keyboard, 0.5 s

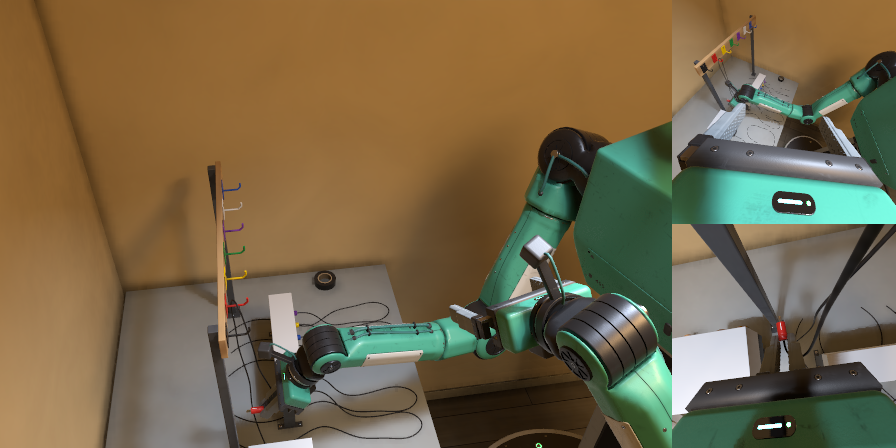R -141 1132 762, -57 82 -7, -15 -2 99, 12. L 211 615 577, -27 56 78, 93 -6 36, 110. Camera 1329, 0 64 76, 100 0 0

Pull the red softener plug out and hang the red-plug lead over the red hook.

R> a15 f60 x12
